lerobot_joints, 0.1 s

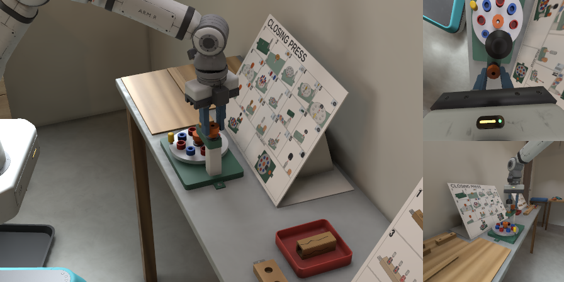R joints 6 30 84 -1 66 52, 643 -68 136, 0 -1 -100, 85 53 0, 28. Torso joints 383. Camera 666 -1383 991, -2 83 -56, 100 1 -2
{"j1.pos": 6.4, "j2.pos": 29.9, "j3.pos": 84.0, "j4.pos": -0.7, "j5.pos": 65.9, "j6.pos": 51.6, "grip.pos": 25, "t1.pos": 382.6}

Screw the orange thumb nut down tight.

{"j1.pos": 6.5, "j2.pos": 29.8, "j3.pos": 84.3, "j4.pos": -0.2, "j5.pos": 65.8, "j6.pos": 80.3, "grip.pos": 0, "t1.pos": 382.6}
